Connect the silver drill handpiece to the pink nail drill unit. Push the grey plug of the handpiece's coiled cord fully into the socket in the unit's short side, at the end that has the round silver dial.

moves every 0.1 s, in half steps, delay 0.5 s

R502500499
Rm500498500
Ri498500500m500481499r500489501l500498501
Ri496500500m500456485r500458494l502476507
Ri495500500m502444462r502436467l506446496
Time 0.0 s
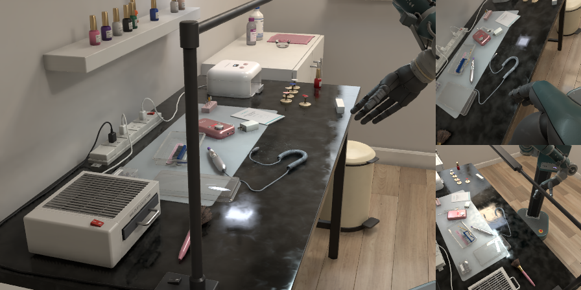C522 R578599541423558474501543590096t515488623i521606624m504606625r487607622l472604602e579517583

Rm502457456r503448447l507438468
Ri498500500m502481468r502476454l504461454
Rm501495486r501496475l502487462
Rm500499494r500500493l500501483
Rm500500495
R501500498r500500498l501500498
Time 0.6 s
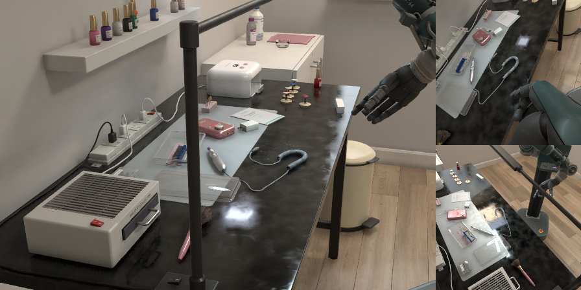C522 R578599541423558474501543590076t515488623i517605624m505553601r488551604l476565606e579517583

R496504493497500505500e496510495
R485510484491502511500e488524489
R473518473487504519500e482538480
R466526462480504525500e477552473
R462532455475504528500e478566467
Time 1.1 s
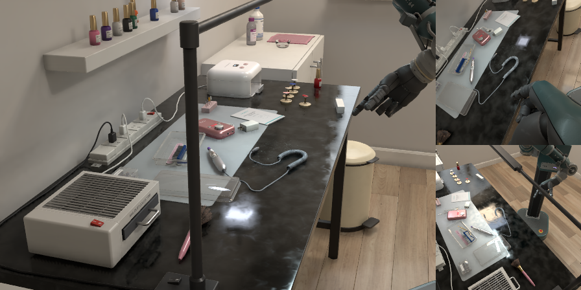C522 R578599541423558474501543590072t515488623i516605624m506544575r490540567l478539561e579517583

R463536453468504533500e476578468
R467542451463504536500e477588465
R473544452458504535500e483592465
R482544453458502533500e487594470
R492544461457502532500e491594476
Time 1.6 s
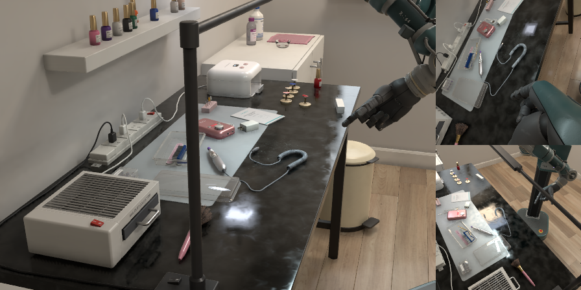C522 R569604532413539469496555583072t515488623i516605624m506544574r490540566l479539560e575528577

R500540466459500529500e498586478
R507536473461498524500e501574483
R509528481468498518500e500560492
R509520487477498513500e502544493
R507512494486498508500e501526496
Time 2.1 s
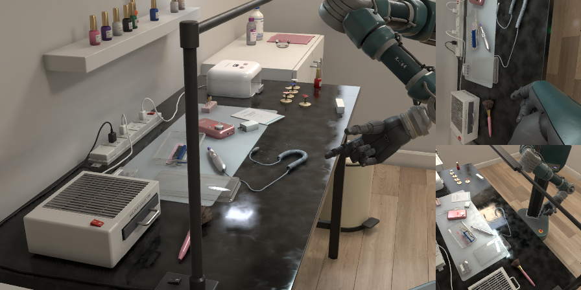C522 R562614520406499466478578558072t515488623i516605624m506544574r490540566l479539560e571552569

hold
hold
hold
hold
hold
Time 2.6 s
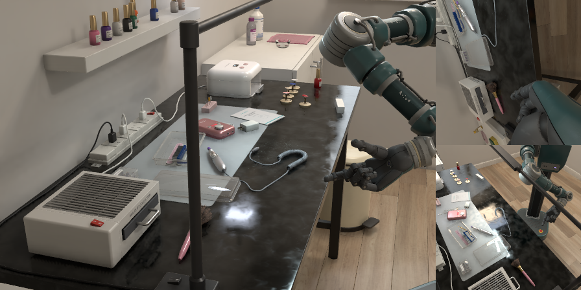C522 R563619515408476469465586536072t515488623i516605624m506544574r490540566l479539560e571567566

R504500499
hold
R504498501
R502498501
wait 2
R502500499
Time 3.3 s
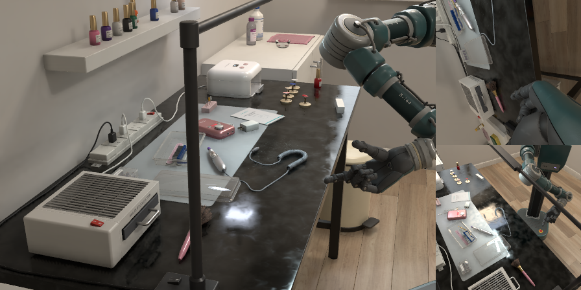C522 R563620515408476469465587536072t515488623i516605624m506544574r490540566l479539560e571567566

R500504500497500497500
R498510499489500493500
R493518498482498489500
R489524497476498482500
R486530496470500476500
R484534494462500472500e475516543
R483538492455500468500e472514552
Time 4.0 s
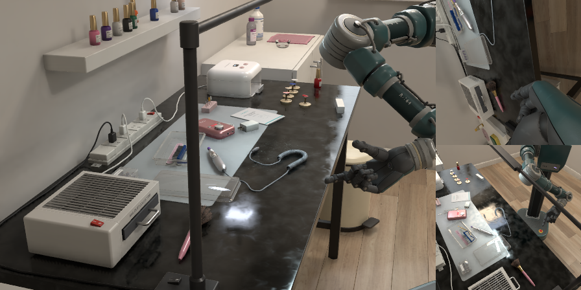C522 R563620515408477469466587535072t515488623i516605624m506544574r490540566l479539560e571567566

R483538492449500463500e471524563
R485536490444502458500e470528574
R485532490439504456500e472528581
R485526490436504454500e475532591
R483516491434506453500e479528596
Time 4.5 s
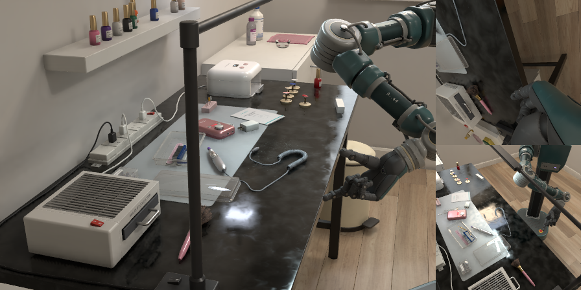C522 R560627514404487474483598512072t515488623i516605624m506544574r490540566l479539560e566571574

R483504492433506451500e485530603
R483492499433504451500e491526609
R483482507433502451500e499526615
R486472515436500452500e507524615
R487464525441496455500e515520614
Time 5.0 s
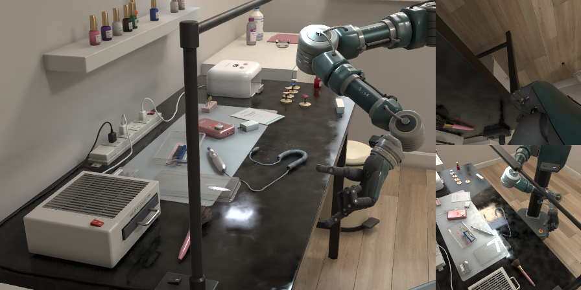C522 R555637511403512478521589460072t515488623i516605624m506544574r490540566l479539560e559578593

R489458534446494460500e522514615
R492454544451490462500e529508610
R495452552459486468500e533502605
R499456559467482474500e537498597
R502464564475480480500e540496586
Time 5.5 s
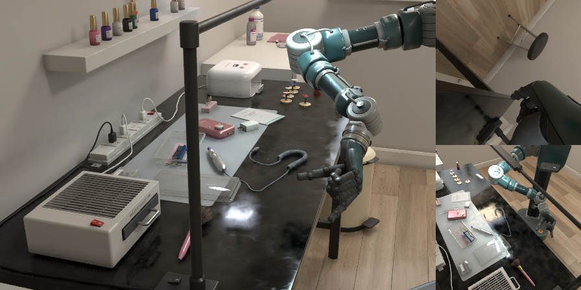C522 R550635511414539466548533419072t515488623i516605624m506544574r490540566l479539560e557585622

R506474569485478486500
R507486573495478489500
R507496573503480491500e540486563
R509506572510482493500e537484554
R508514571515484494500e535486546
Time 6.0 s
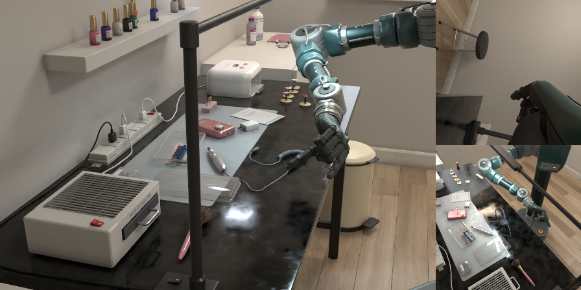C522 R549623523434545440558481421072t515488623i516605624m506544574r490540566l479539560e565586650

R507516567515486494500e530484537
R506518561517488495500e526486532
R505516553518492497500e522488525
R504514543516494497500e519490521
R503508530510496497500
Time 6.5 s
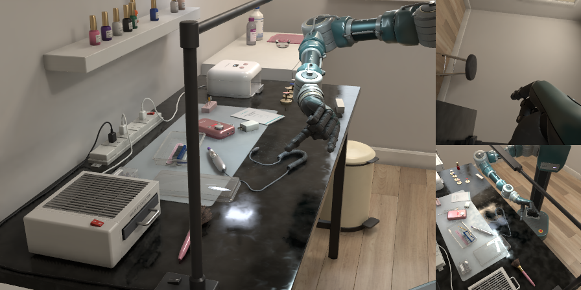C522 R551621544452550428571473434072t515488623i516605624m506544574r490540566l479539560e577581671

R503506516506498498500
R504502505
hold
hold
hold
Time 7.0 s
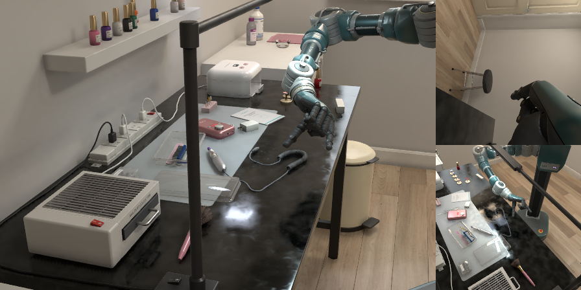C522 R552626559460562432575480437072t515488623i516605624m506544574r490540566l479539560e583578677

hold
hold
R503498497
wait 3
R498502507506498498500t500505501i500496501
R492504517511498495500t500510501i499490501
R484506530517496493500t500511501i500489501
R478510540522496489500t500511500i500487497
R473512550530494487500t500511495i500487489
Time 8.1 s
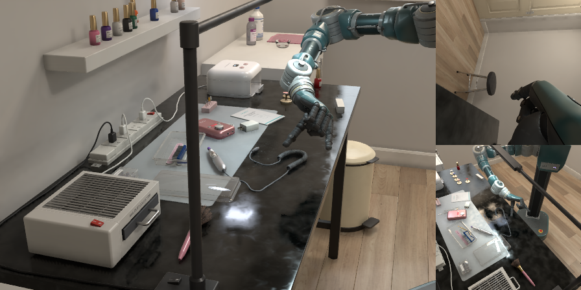C522 R552626560461563433575480437072t515488623i516605624m506544574r490540566l479539560e583578678

R469514557533494486500t500512487i501486483
R466516562535494483500t501512483i501489486
R467516564535492483500t500509487i501490493
R466514562535492483500t501511493i501490498
R466516562537492485500t501510497i501495499
